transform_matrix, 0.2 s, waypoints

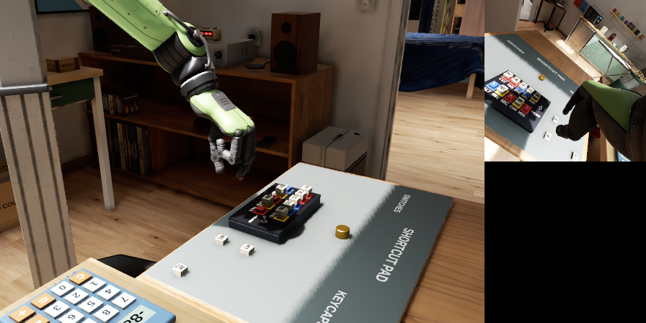R 199 -529 148, -7 1 -100, 55 -84 -4, 14, tips 15 26 124, 15 67 126, 6 43 75, -10 40 66. Base. Camera -91 -1170 445, 41 83 -37, 90 -44 0
matrix: 0.835 0.546 -0.067 0.199 0.548 -0.836 0.007 -0.529 -0.052 -0.042 -0.998 0.148; gripper: 0.014; thumb: 0.015 0.026 0.124; index: 0.015 0.067 0.126; middle: 0.006 0.043 0.075; ring: -0.010 0.040 0.066
base: 0.000 0.000 0.000

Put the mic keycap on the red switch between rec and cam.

matrix: 0.830 0.557 0.003 0.188 0.556 -0.829 0.070 -0.536 0.041 -0.057 -0.998 0.112; index: 0.016 0.067 0.126
